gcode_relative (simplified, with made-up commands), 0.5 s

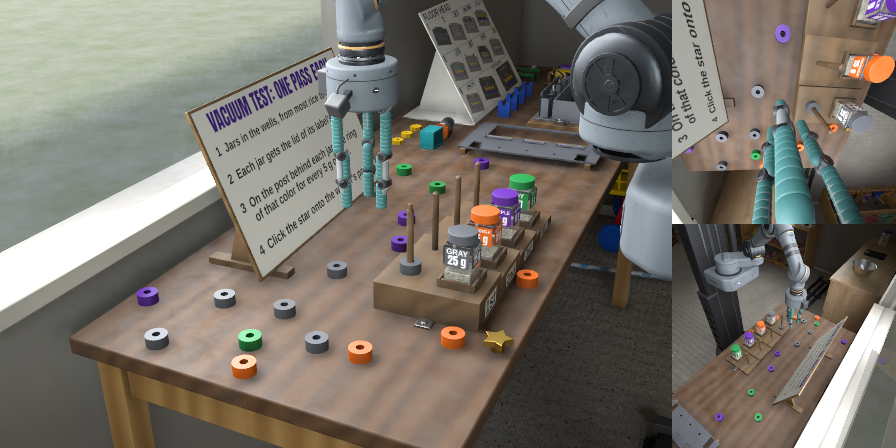R 536 -21 150, -1 0 -100, -69 -72 0, 43. Base. Camera 71 939 590, 43 -80 -42, -89 -46 -4

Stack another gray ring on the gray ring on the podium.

G91 G1 X51.6 Y-8.9 Z-87.7
